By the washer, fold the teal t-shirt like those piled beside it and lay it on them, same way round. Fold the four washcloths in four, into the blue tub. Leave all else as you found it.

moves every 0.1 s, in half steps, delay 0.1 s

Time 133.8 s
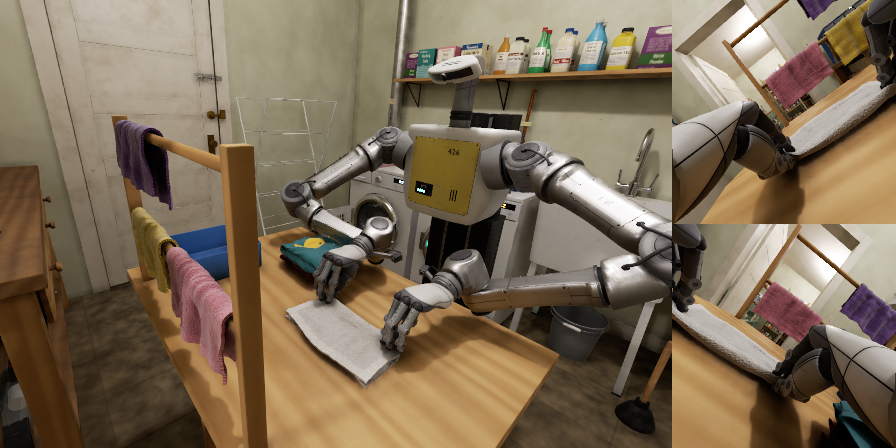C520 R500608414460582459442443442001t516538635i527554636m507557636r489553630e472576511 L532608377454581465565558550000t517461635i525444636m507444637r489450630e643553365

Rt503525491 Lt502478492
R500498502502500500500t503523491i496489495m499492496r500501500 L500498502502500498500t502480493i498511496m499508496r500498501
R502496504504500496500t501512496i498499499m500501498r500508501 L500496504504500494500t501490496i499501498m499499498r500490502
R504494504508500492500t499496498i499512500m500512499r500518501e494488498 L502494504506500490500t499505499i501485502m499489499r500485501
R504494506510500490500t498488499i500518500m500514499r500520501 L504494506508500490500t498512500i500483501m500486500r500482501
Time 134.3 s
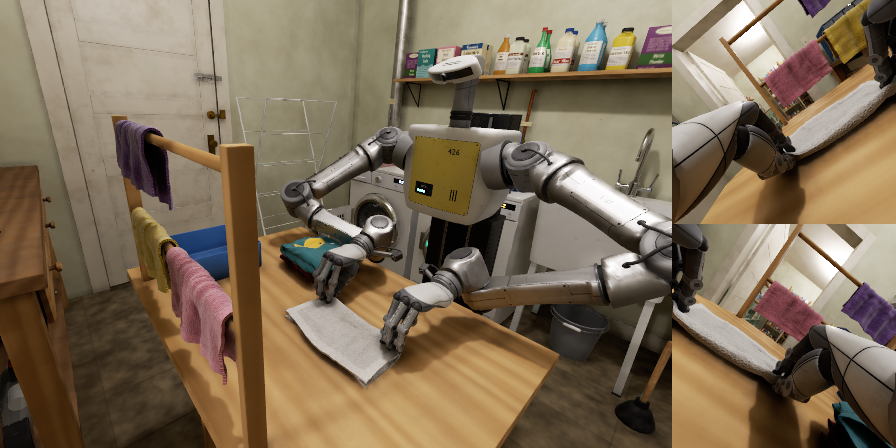C520 R500608414462584462441446440004t517540634i526558636m507560635r489561631e472575511 L532608378457584467567554551004t517460634i525440636m506440636r489441631e643552365

R504494506510500490500t498485500i499519500m500516500 L504494506508500490500t498515500i500482499m500485499r500489500
R504496508508500492500t498490500i499512499m500509500r500507500 L504494508508500490500t498510500i500492498r500490500
R506496508510500490500t499497500i499504499m500504500 L506494508508500488500t499503500i500497499m500495500r500494500e492474494
R506496508512500486500 L508496508510500484500
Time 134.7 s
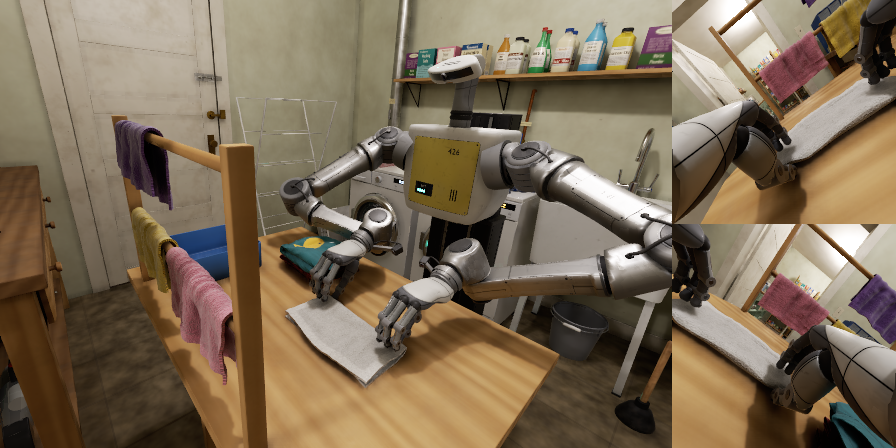C520 R501607415467589467438454437033t515526634i525575635m507575635r489575631e471573511 L533608379463589472570546554032t515474634i525425635m506426635r489428631e643549365

R508496508516500484500 L508496510512500482500
R510496510518500482500e496486494 L510498512514500480500
R512498512518500482500e496484494 L512498512516500478500
R512498512518500482500 L512498512516500478500
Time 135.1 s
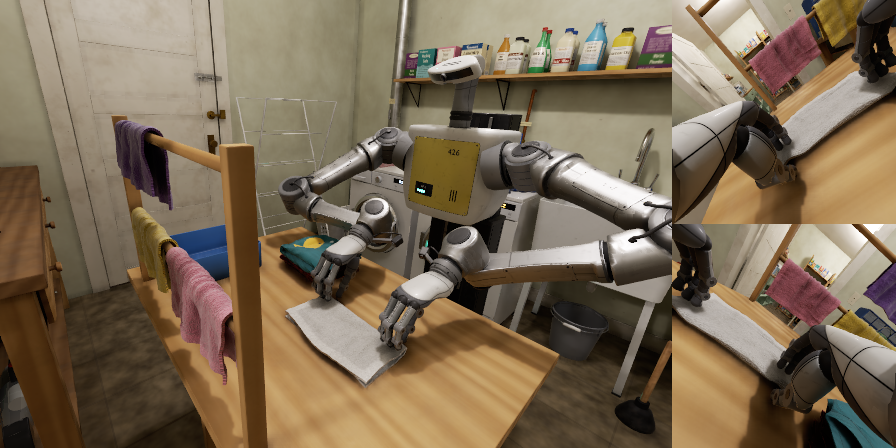C520 R503607417479595478433470432033t515526634i525575635m507575635r489575631e470572510 L536608381475595481575531558032t515474634i525425635m507425636r489425631e641543363

R514498514518500482500 L512496514516500480500
R514496514516500484500 L514494514514500480500
R514490514514500486500 L514490516512500482500
R516484514514500486500 L514484516510500484500
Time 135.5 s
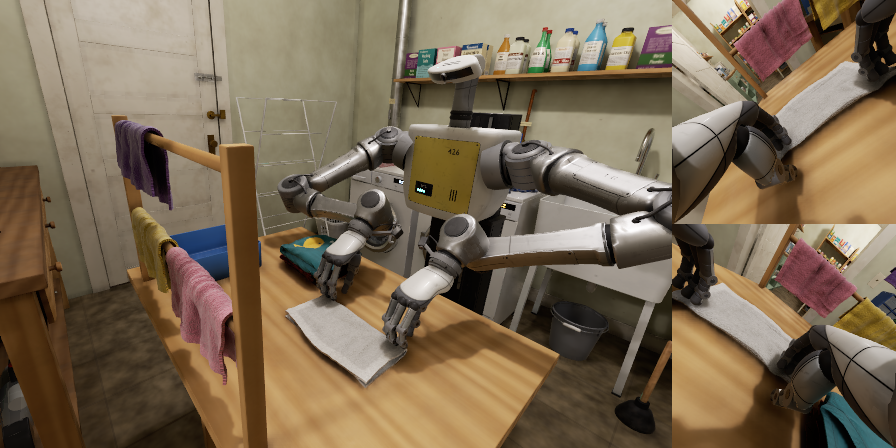C520 R507607420491599491430487429033t515526634i525575635m507575635r489575631e470570509 L539608384490599493579513560032t515474634i525425635m507425636r489425631e640536363

R512478514512496488500 L514478510508504488500
R502470514506490494500 L508472500504514492500
R492464512502484498500e478464516 L504472492502522496500
R488462508502480500500e476462519 L502472488500524498500
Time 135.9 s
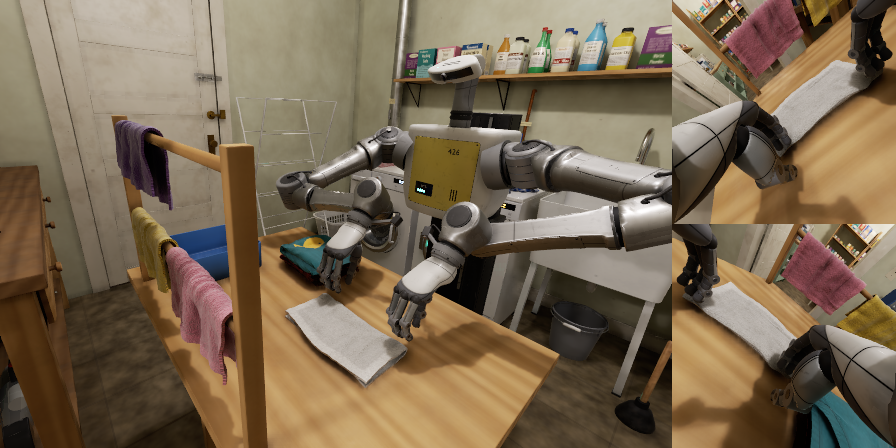C520 R509602423498600497433497426033t515526634i525575635m507575635r489575631e469568509 L541603385497600498583504555032t515474634i525425635m507425636r489425631e641529363

R488464508502480500500e480468520 L502472486500524500500
R490464510502480498500e479470524 L502472486502524498500
R490464510502480498500 L502472486502524498500
R488464510500480498500 L502472488500524500500
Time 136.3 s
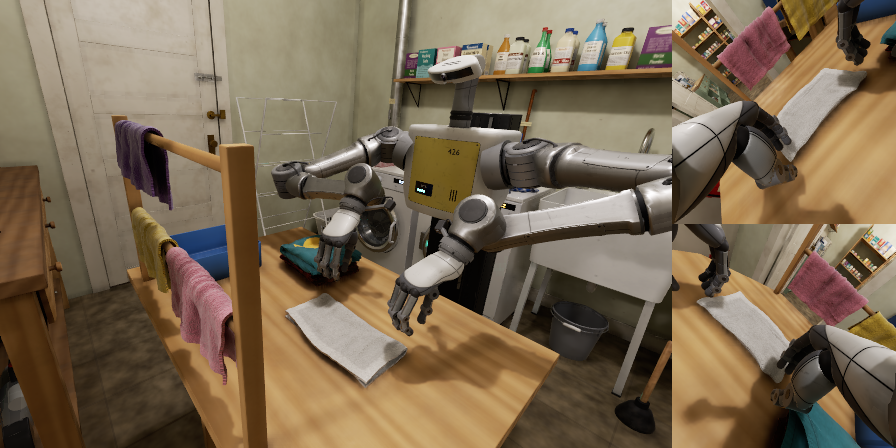C520 R506595425499600499445498416033t515526634i525575635m507575635r489575631e464560514 L542598381498600499592502539032t515474634i525425635m507425636r489425631e646522364

R488464510500482498500 L502474488500524500500
R488464510502482498500 L502474488500524498500
R490468508502484500500 L502478490500520498500e500466506
R496482504500490500500 L500486494e494476504
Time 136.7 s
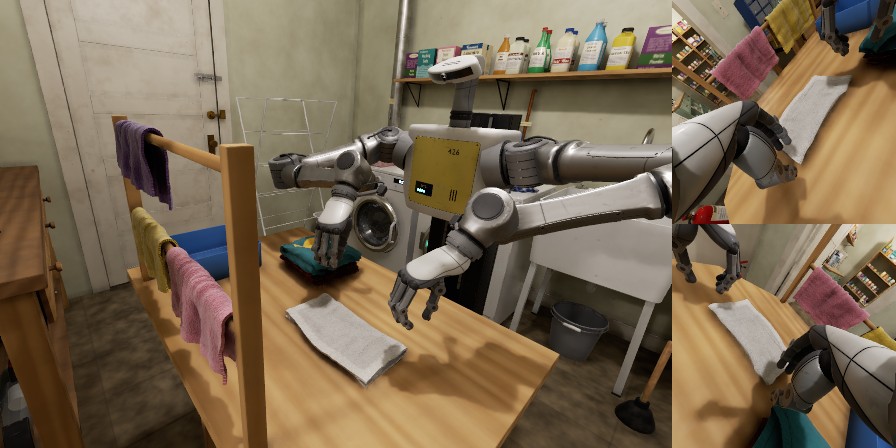C520 R504588426500600500458500409033t515526634i525575635m507575635r489575631e461554519 L542593378499600500598501522032t515474634i525425635m507425636r489425631e650515366

Le496494500
hold
hold
L502498504
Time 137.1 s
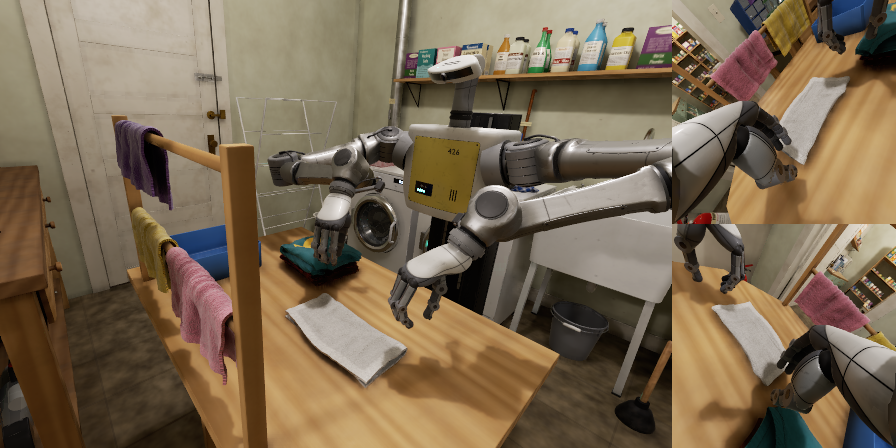C520 R503586426500600500460500408033t515526634i525575635m507575635r489575631e460552520 L542592378499600500598501520032t515474634i525425635m507425636r489425631e650512366

hold
R504498498500494500500 L494498494502506498500
R512498488498486502500 L486498482502514498500
R516500480498480504500 L481498474504520498500
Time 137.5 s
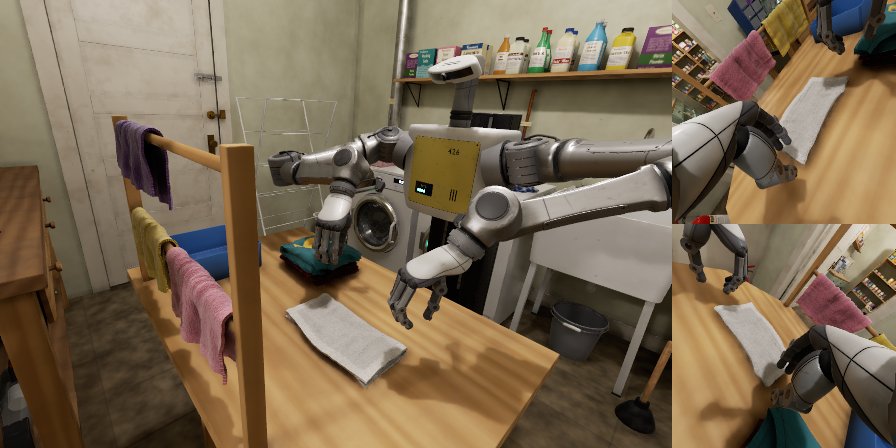C520 R504586425499600499465499406033t515526634i525575635m507575635r489575631e460552519 L541592376500600501599500515032t515474634i525425635m507425636r489425631e649511366

R521500476498478504500 L479498470504522498500
R523500474498476502500 L475496467504524498500
R525502473498472502500 L473496467506526498500
R527504469498470504500 L471496467506528498500
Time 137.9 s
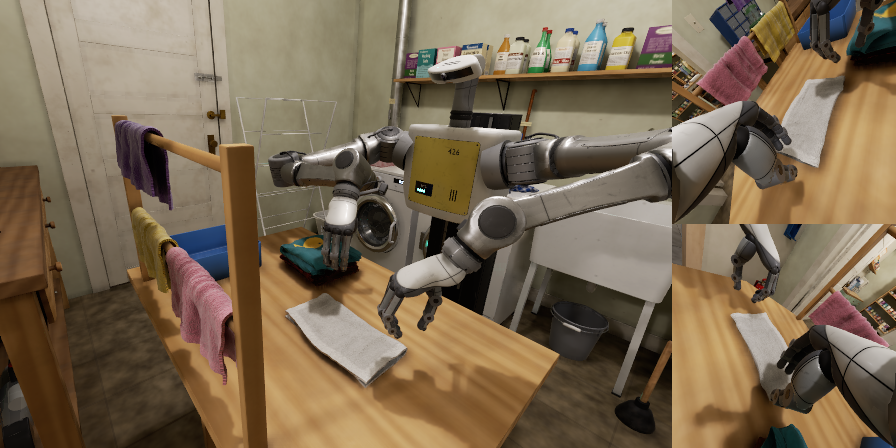C520 R508587419497600499480498402033t515526634i525575635m507575635r489575631e461551516 L537592369502600504600498500032t515474634i525425635m507425636r489425631e644507366

R527504465498468506500 L473496467506530496500
R531504461498466504500 L473496469506532496500
R531506459496464504500e511490470 L473498473506534498500
R533508455496464504500 L474498479508536498500
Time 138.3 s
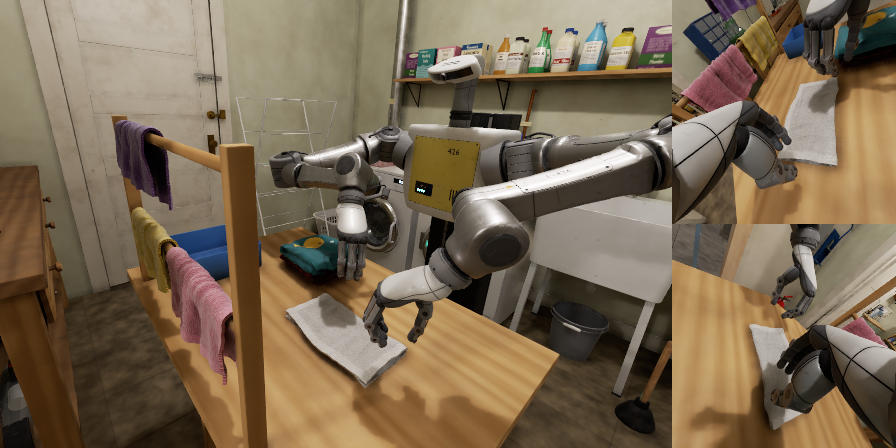C520 R514588411494600497504497400033t515526634i525575635m507575635r489575631e463551510 L530591362505600509597497477032t515474634i525425635m507425636r489425631e633507365

R535508453496462504500 L476498483508538496500
R539512447498464504500 L480500490506536500500
R539514439500466502500 L480506494506532502500
R544522431500468502500 L480516500506528504500e444538499
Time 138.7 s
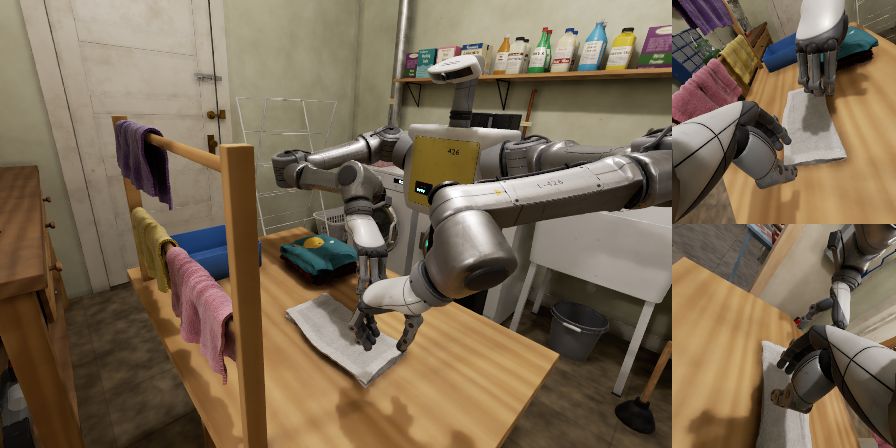C520 R522591399492599494531497405033t515526634i525575635m507575635r489575631e467548501 L526592359508599512588499452032t515474634i525425635m507425636r489425631e623516363

R546526423500468502500 L478526504504526504500e446536503
R544530425500470502500 L478530508502526504500
R540532433500470502500 L480534510504526504500
R529532451500472502500 L484534508504524504500
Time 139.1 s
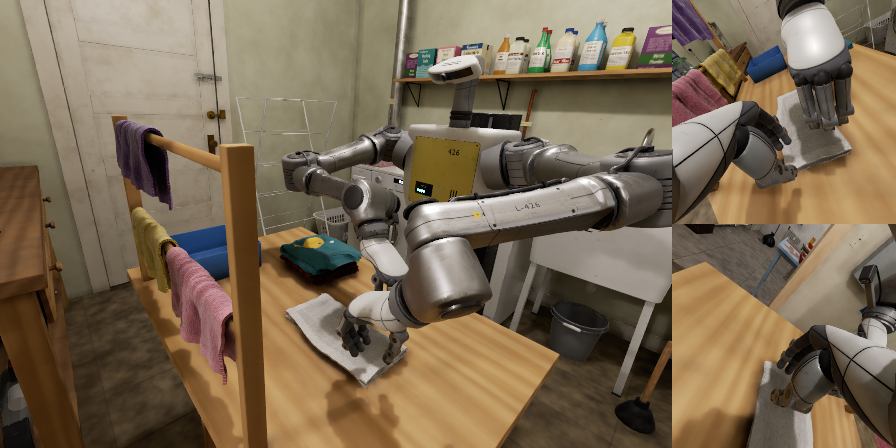C520 R531597382492599494553499415033t515526634i525575635m507575635r489575631e477547486 L521598359508599514576503435032t515474634i525425635m507425636r489425631e613523363

R521528466500474500500 L490532508504522504500
R510526484500482500500 L494526506502516504500
R504522496 L500522504
R502522502 L502516502
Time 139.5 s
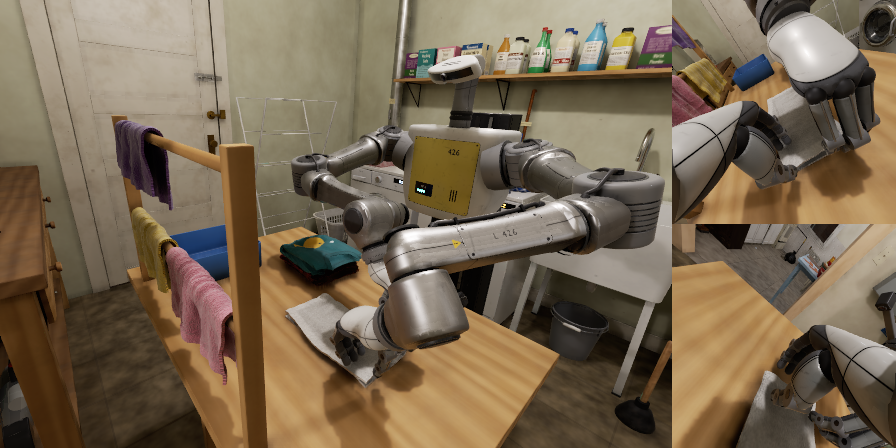C520 R535604376492599493566500425033t515526634i525575635m507575635r489575631e484547477 L519605360507598516566507425032t515474634i525425635m507425636r489425631e605532365

R502520502 L500516504
R502518502 L500516504
R500516502500500500500 L500514502
R500514504 L502512502e488504504
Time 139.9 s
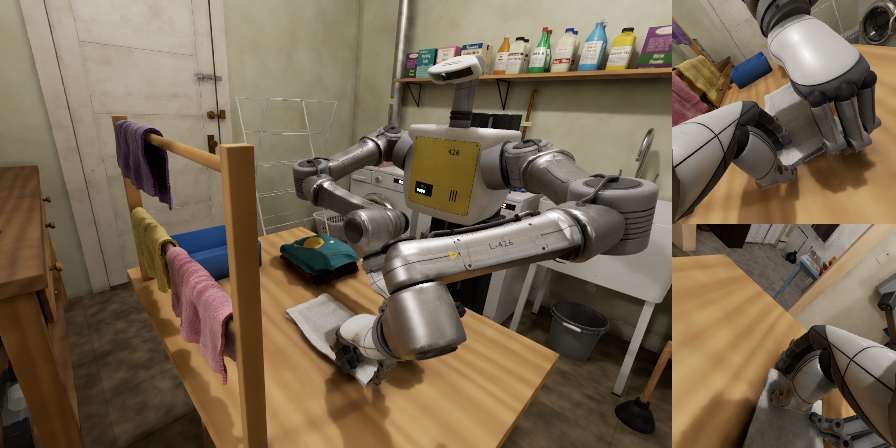C520 R535609375492599493566500425033t515526634i525575635m507575635r489575631e486551477 L519609360507598516566507425032t515474634i525425635m507425636r489425631e605535365

R500512504 L502510502e488502504
L500508502e488508504
R500508502
hold
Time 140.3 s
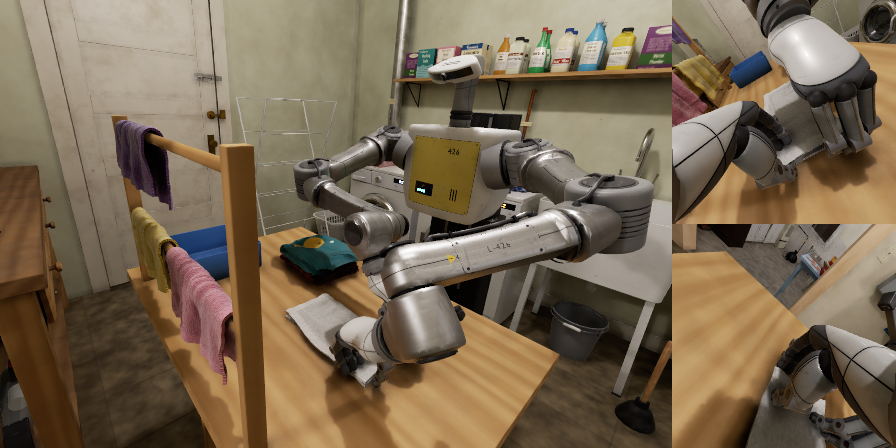C520 R535610375492599493566500425032t515527634i525575635m507575635r489575631e486551477 L519610360507598516566508425032t515474634i525425635m507426635r489425631e604535365

hold
R498508504t500501501m500499500r500499500 L500506504t500498500i500501500m500500501r500501500
R496508506t501504500i500497500m500496500r500496500 L498506508t501494500i500504500m500503501r500505500
R496506508t501504500m500495500r500495500 L496506508i500505500m500504501
R496508510t501504500i500497500m500495500r500495500 L494506510t501495500i500504500m500503501r500505500
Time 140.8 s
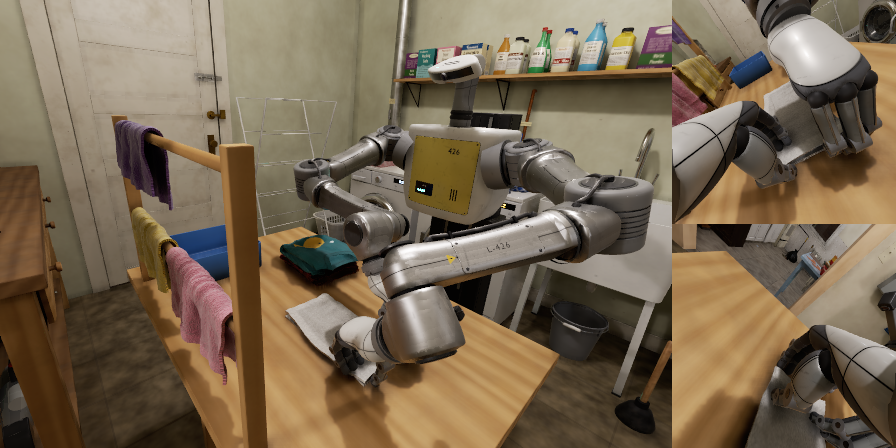C520 R534610376492599493566501425029t515529634i525574635m507573635r489573631e486551477 L518610361506598516566508426026t515470634i525428635m507429634r489428631e603535365

R496508508i500497500m500495500r500495500 L496506510t501496500i500504500m500503501r500505500
R496506508t500502501i500497501m500495500r500495500 L496504510t501496500i500504500m500502501r500505500
R496506510t500502501i500496501m500495500r500495500 L496504508t501496500i500504501m500502502r500505500
R496506510t500502501i500495500m500494500r500495500 L494504510t501496500i500504501m500502502r500505500
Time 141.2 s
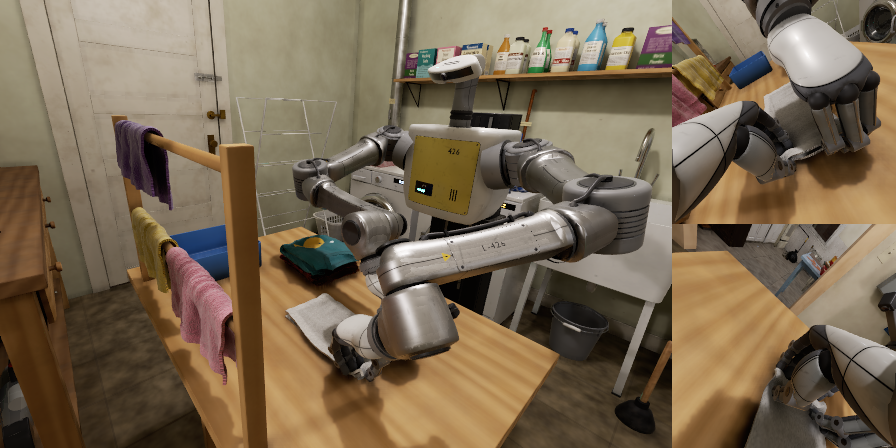C520 R534610377492599493566500425021t516533634i525571635m507568636r489567631e485551478 L517610362507599516566508426016t516466634i525434635m507434634r489433631e603535365

R496506510t500503501i500493500m500494500r500495500 L494504510t501495500i500504500m500502502r500505500
R496506510t500503500i500493499m500494499r500495500 L494506510t501494500i500506500m500502502r500505500
Rt501504500i500494500m500493499r500495500 Lt500498500i500506500m500502502r500505500
Rt501504500i500494500m500493499r500495500 Li500506500m500502502r500505500
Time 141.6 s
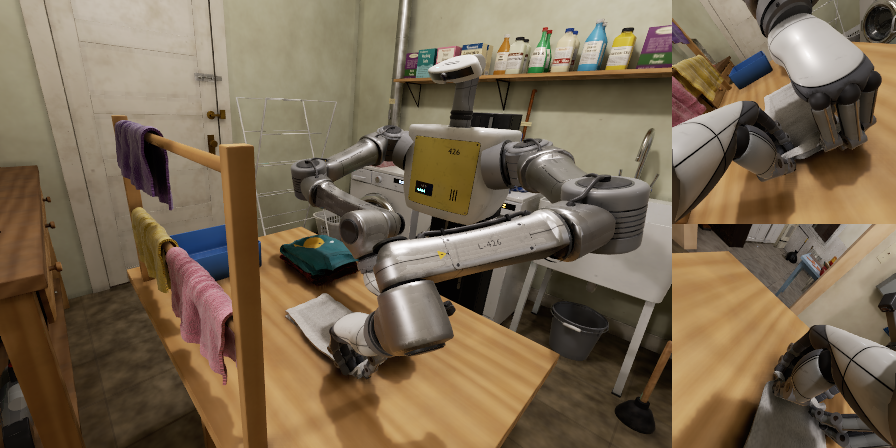C520 R533609378492599493566500425009t516538634i525563636m507563636r489561631e484551479 L516610363507599516566507426009t516466636i525440636m507441634r489440631e602535365

Ri500494500m499493499r500494500 Li500508499m500503501r500506500
Rt501505500i499492499m499498499r500494500 Li499508498m500503501r500506500
Rt501506500i499491499r500494499 Lt501492498i499506498m500499500
Rt500503499i499494498m500497498r500496499 L502508502t502484496i498507497m500501499
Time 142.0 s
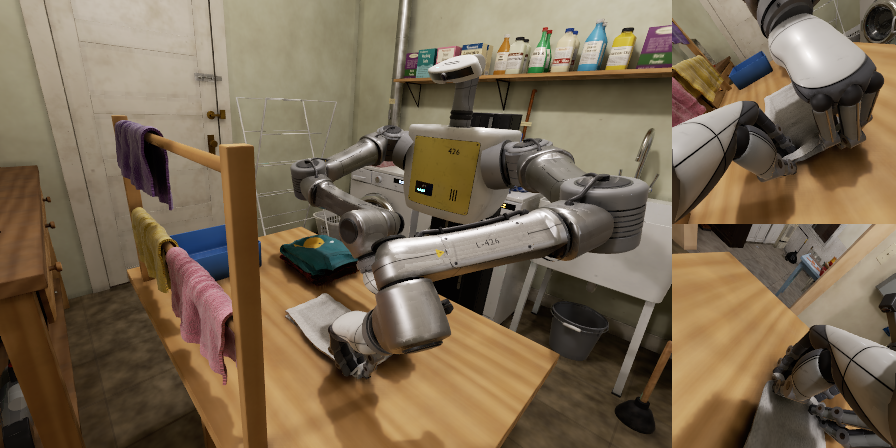C520 R533609378492599493566500425005t516539635i526560637m506560637r489555632e484551479 L516610363507599516566507426009t515469636i526443636m507444635r489447632e602535365

Rt501511497i498491497m500493498 Lt503476493i497511496m500502499
Rt502519493i497487495m500490497 Lt504471491i496515495m499505499
Rt503524491i496484494m499489496 Lt503473491
Rt503524491 Lt503475491
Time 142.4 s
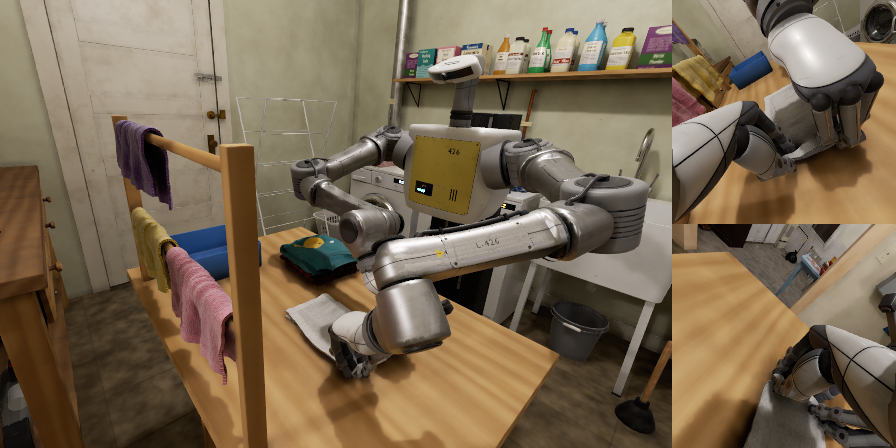C520 R533609378492599493566500425004t517539635i526559637m507559637r489551631e484551479 L516610363507599516566507426004t516464635i526444636m507443634r489448632e602535365

Rt503524491 Lt503474491
Rt503524491m500491496 Lt503474491
Rt503524491 Lt503474491
R500502506t503524491 L500500502t503474491
R498494506t503524491 L498492504t503474491
R498486508t503524491 L496486506t503474491i496511495m500507497
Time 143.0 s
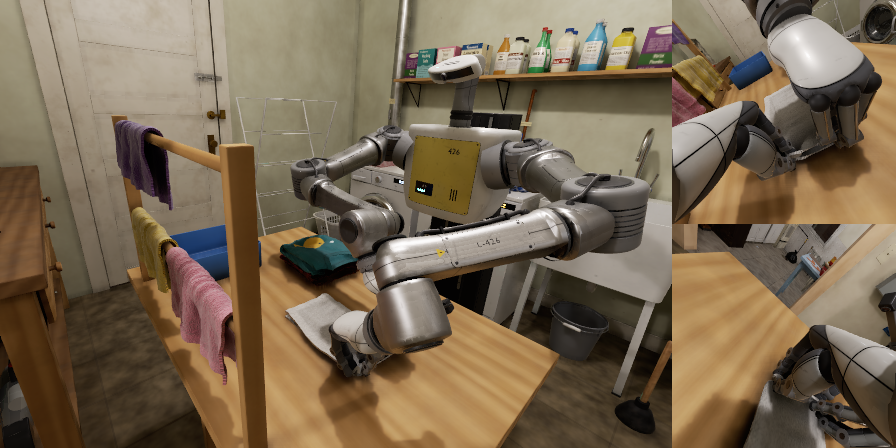C520 R533609378492599493566500425003t517539635i525558636m507559637r489551631e484551479 L516609363507599516566507426003t516464635i525447635m506442635r489448632e603534365

R498478510t503524491 L496478508t503475491
R496470512t503524491 L494470510498500498500t503475491i497512495
R494466514t503524491 L492464512t503475491
R488462518498500498500t503524491e482478514 L486460518496502496500t503475491
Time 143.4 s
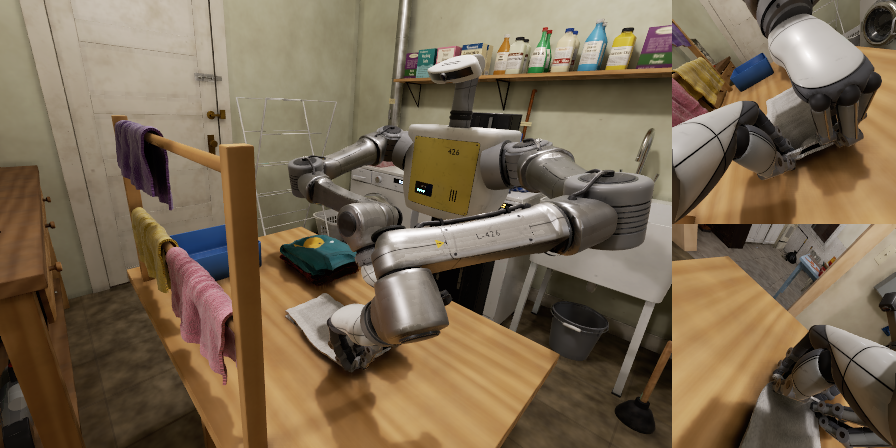C520 R532605379492599493566500425003t517539635i525557636m507558637r489551631e482549480 L515606364508598515566506425002t516463635i524446636m506442635r489448632e603532365

R481456524496500496500t503524491e473478523 L481456524492502494500t503475491e474466507
R475454533494498496500t503524491e467482533 L473452531492502492500t503476491
R471456539494498496500t503524491 L467452539492502492500t503476491
R467468543496500494500t503524491 L463466543490502492500t503476491
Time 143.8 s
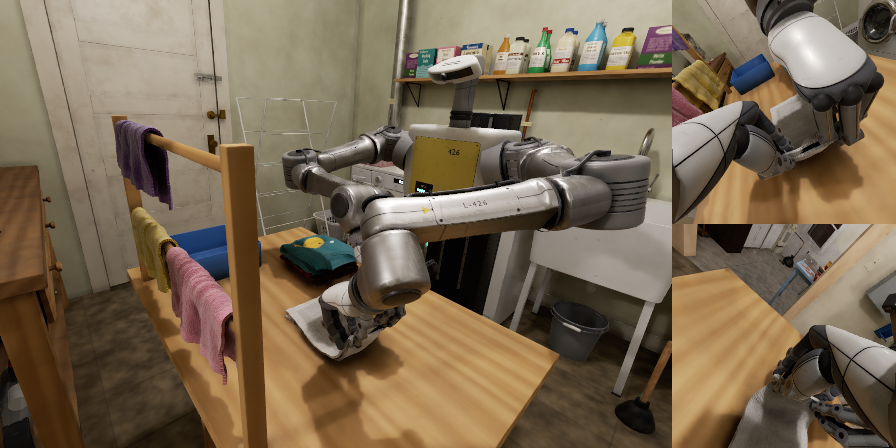C520 R527595384494599489566496425003t517539635i525558636m507559637r489551631e474543488 L510596369513599511566500425002t516462635i526446636m506442636r489448632e598523367

R465482543496500494500t503524491 L463480543488502492500t503476491
R463494545494498494500t503524491 L461494547488502490500t503476491
R461502549494498494500t503524491 L457502549486502490500t503476491e435490527
R459508553494500494500t503524491 L455508553486504490500t503476491e431492532
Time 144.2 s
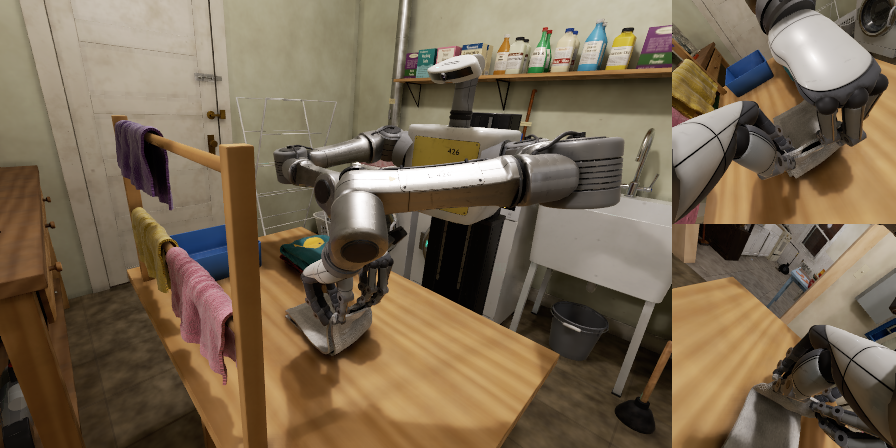C520 R520592392498599486566491426003t517539635i525558636m507559637r489551631e468544497 L504592377519598503564490424002t516462635i526446636m506442636r489448632e591520370

R459512551494500494500t503524491 L457508553486504490500t503476491e429496534
R461514547494498494500t503524491 L461510549486502490500t503476491e433496537
R465514543496498494500t503524491 L465512543488502490500t503476491
R469518537498500496500t503523491 L469516537490502492500t503476491
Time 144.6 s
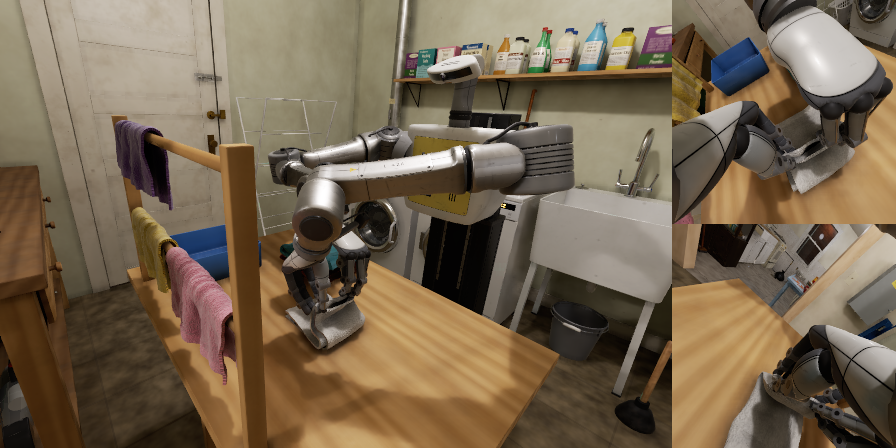C520 R511595403503598480566483427003t517540635i525558637m507559637r489551631e461549514 L494595388528596492561476424002t516462635i526447635m506442636r489448632e575517379

R473520533498500498500t503523491 L473520533492502494500t503476491
R477524530498498498500t503523491 L477522530492502494500t503476491
R479524526t503523491 L479524528492502496500t503476491
R482526522500500498500t503523491 L481526526494502496500t503476491
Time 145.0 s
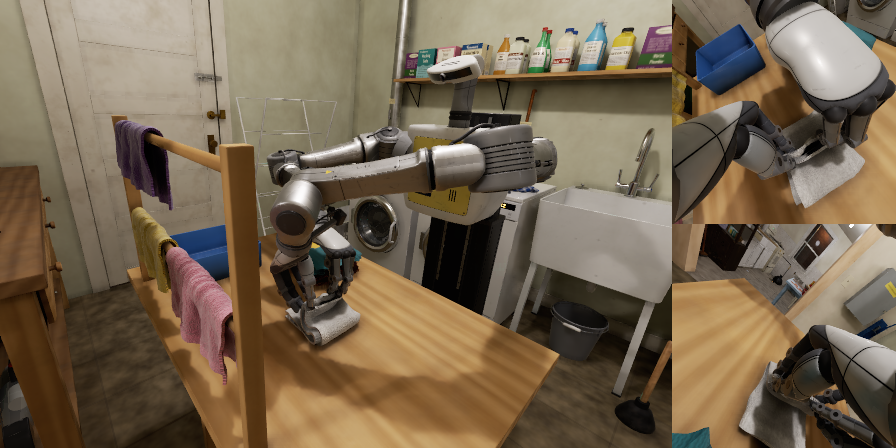C520 R505599409505598479566481428003t517540635i525558637m507559637r489551631e459551521 L489599394533594487559469425002t516462635i526447635m506442636r489448632e568519383

R486524520t503523491 L486524522494502496500t503476491
R488524518498500498500t503523491 L490524518t503476491
R492520514t503523491 L492520514496500498500t503476491e474516521
R496512508t503523491 L496512508t503476491e478510518
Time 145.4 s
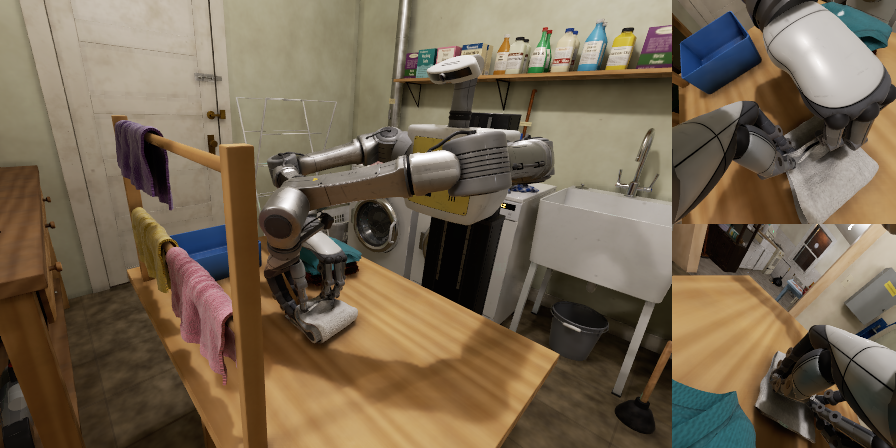C520 R501605414506597477566479428003t517540635i525558637m507559637r489551631e459555527 L485605399535592482557464426001t516462635i526447635m506442636r489448632e561523389

Rt503523491 Lt503476491
Rt503523491 Lt503476491
Rt503523491 Lt503476491
Rt503523491 Lt503476491
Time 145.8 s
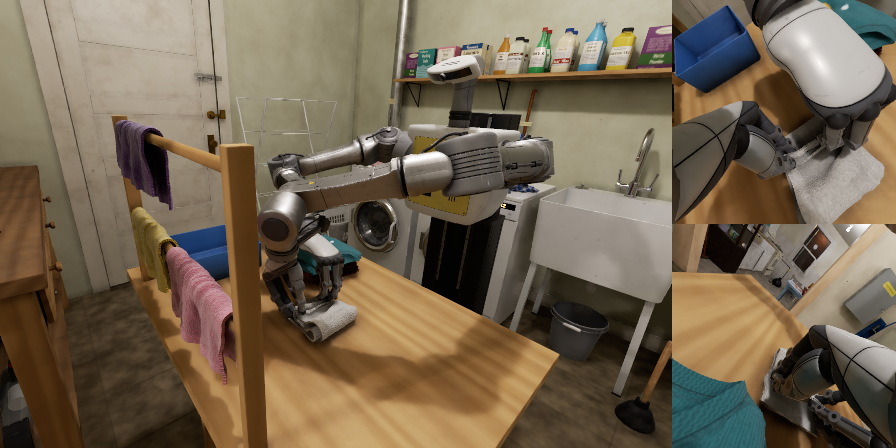C520 R501606414506597477566479428003t517540635i525558637m507559637r489551631e459555527 L484606400536592482557463426001t516462635i526447635m506442636r489448632e561523390

Rt503523491 Lt503476491
Rt503523491 Lt503476491
Rt503523491 L502498498t503476491
Rt503523491 Lt503476491
Rt503523491 Lt503476491
Rt503523491 Lt503476491
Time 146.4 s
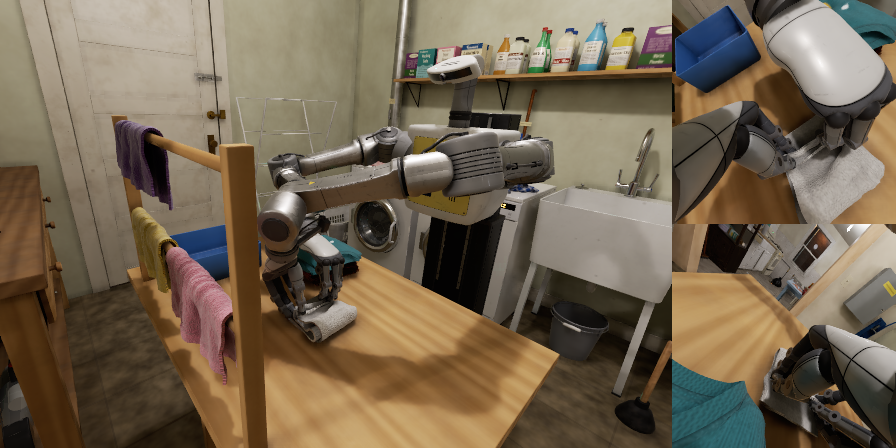C520 R501606414506597477566479428003t517540635i525558637m507559637r489551631e459555527 L484606400536592482557463426001t516462635i526447635m506442636r489448632e561523390

Rt503523491 Lt503476491
Rt502520493i498488495m499493496r500503501 Lt502479492i497509496m500505497r500498500
R502502502502500502500t500506497i500501499m500503498r500512502 L502500500504500504500t500492496i499497499m500496499r500489501
R500502502504500504500t498491499i500514500m500511498r500518501 L500500500508498506500t499507499i501483501m500487500r500482501
R498502502506500504500t498485500i499517499m500512499r500520500 L500500502508498508500t498513500i501480501m500487500r500482500
R496502502506502504500t497483500i499517499m500515500r500516499 L498498504508498508500t497516501i499481499m500486500
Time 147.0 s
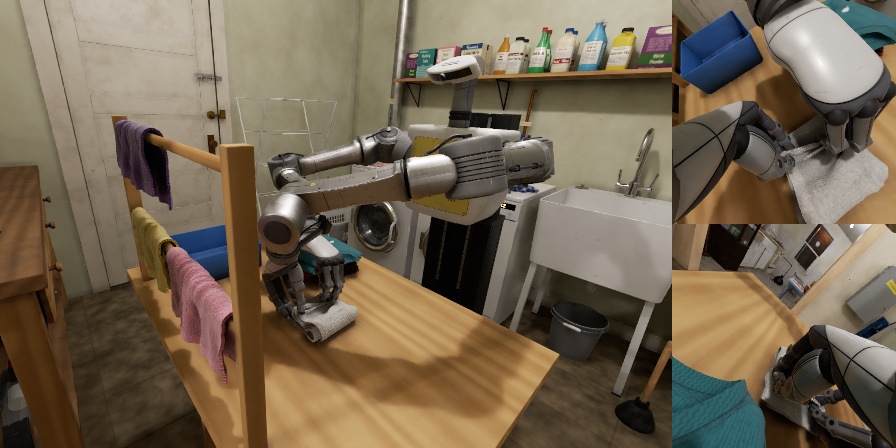C520 R500606415504598480566482427019t516533634i525569636m507568635r489567632e459554526 L483606400532593486559468425018t516466634i526433636m507431635r489432632e562524388

R496500504504502504500t498490500m500513500r500515499 L498498504508498508500i498490499m500493500r500492499
R494498506504500504500t500497500i500503500m500510500r500509500 L496498506510498508500t500503500i499497499
R492498506504500506500i500499500m499506500r500503501 L496498506510498508500
R488498508506500506500r500498501 L492500508512498510500i500501500
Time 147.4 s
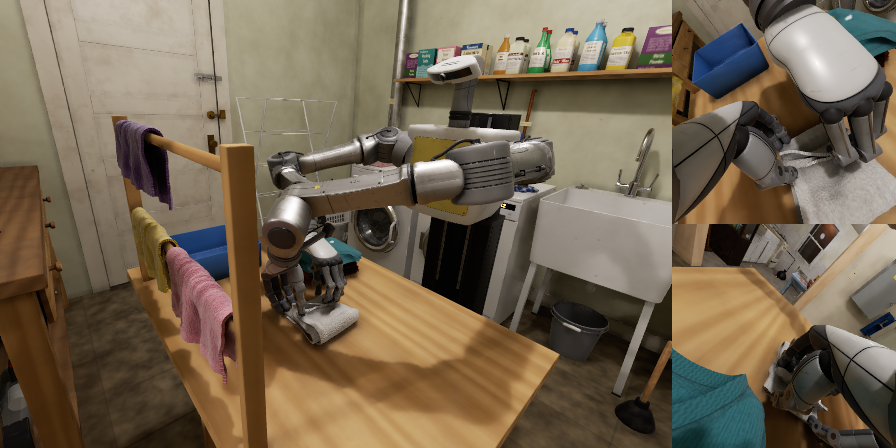C520 R498606416501599483566487426040t514524634i525578636m506581635r489580631e458552526 L482606401527596493561477424035t514475634i525423635m507424635r489424631e564526386

R484498512508502506500i500498500 L490498512514498512500t500499500r500499500
R480498514510502508500m500499500r500498500e496476496 L486498516516496514500
R480500516510502508500i500498500m500498500 L484498516516496514500
R484498514508502508500m501497501 L486498514514498512500
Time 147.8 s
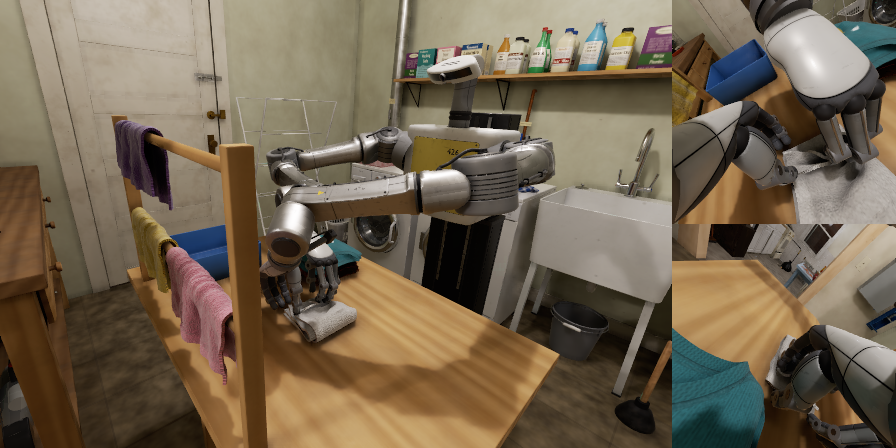C520 R494606419496599489566495425038t514524634i525577636m506581635r489577632e457548526 L478606404518598504564491424035t514475634i525424635m507424635r488424631e567530384

R488496512508500506500m501497501 L488498512514498512500t500499500
R494484506506500504500i501499499m500497500 L490488510512498510500
R498466504 L492474504510498508500t500498500e502500500
R502454502 L492460502508498506500
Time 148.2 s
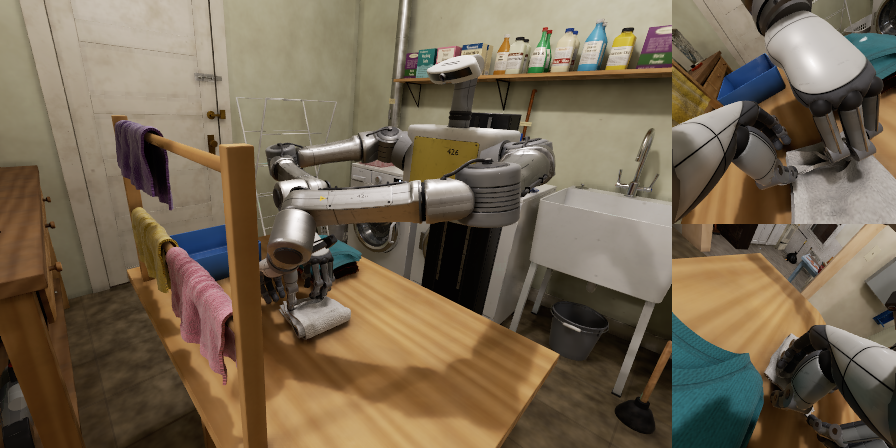C520 R492604420493600493566499425036t514524634i525576635m506578635r489577632e457545526 L475605406512599512566501424034t514475634i525424635m507424635r488424631e568533383

R502454502i500501501 L492450500506498506500t500499500
R502464500502500502500 L496448498504490508500t500501500
R504478496504500502500 L500448494502480510500t500501500
R508490492506500500500 L504448488500472512500e539454475
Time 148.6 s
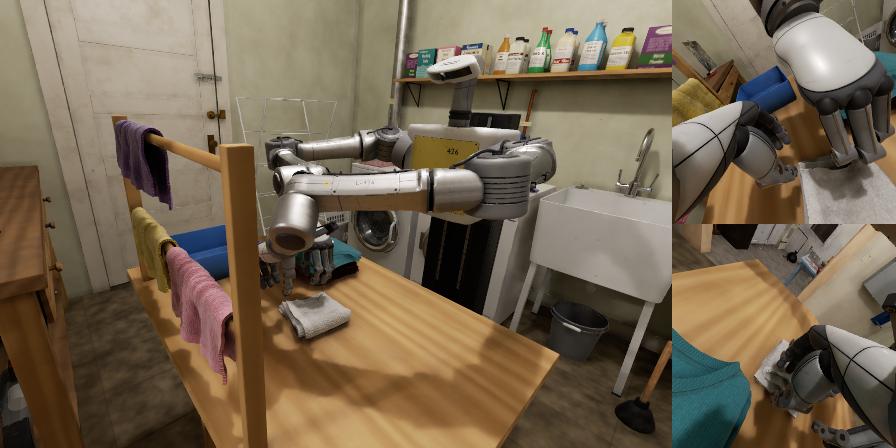C520 R491596420492599494566501425036t514524634i525577636m506577635r489577632e456540526 L473595406505599516570508428034t515474634i525424635m507424635r488424631e570529381

R510494490508500500500 L506448484500470514500e547450475
R512492486508500500500 L510446482500470514500
R516494480506500500500 L514446478500470512500
R521494476506500502500 L517446474500470512500
